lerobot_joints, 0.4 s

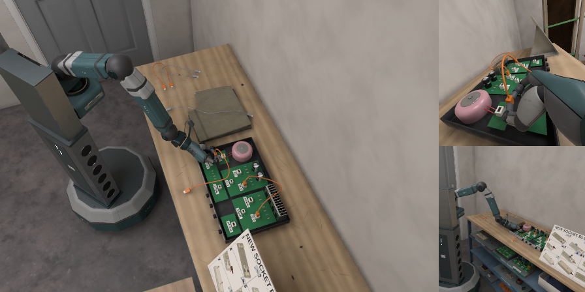R joints 83 60 97 -42 67, 179 -684 52, 62 -55 -56, -65 -76 2, 5, tips 17 31 108, 18 57 109, 6 46 62. Torso joints 649. Base. Camera -529 -1149 1410, 47 30 -83, 54 -84 0
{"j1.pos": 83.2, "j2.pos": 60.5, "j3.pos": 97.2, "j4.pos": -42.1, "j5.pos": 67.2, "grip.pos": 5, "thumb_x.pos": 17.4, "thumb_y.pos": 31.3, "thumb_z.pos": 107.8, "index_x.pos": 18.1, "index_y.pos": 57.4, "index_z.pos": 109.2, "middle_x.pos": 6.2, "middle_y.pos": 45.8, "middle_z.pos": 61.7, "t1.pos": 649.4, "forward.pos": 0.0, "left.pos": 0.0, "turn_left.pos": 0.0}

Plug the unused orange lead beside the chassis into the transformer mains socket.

{"j1.pos": 83.2, "j2.pos": 60.5, "j3.pos": 97.2, "j4.pos": -42.1, "j5.pos": 67.1, "grip.pos": 0, "thumb_x.pos": 16.9, "thumb_y.pos": 38.5, "thumb_z.pos": 102.9, "index_x.pos": 21.5, "index_y.pos": 43.4, "index_z.pos": 100.2, "middle_x.pos": 6.2, "middle_y.pos": 45.3, "middle_z.pos": 62.1, "t1.pos": 649.4, "forward.pos": 0.0, "left.pos": 0.0, "turn_left.pos": 0.0}
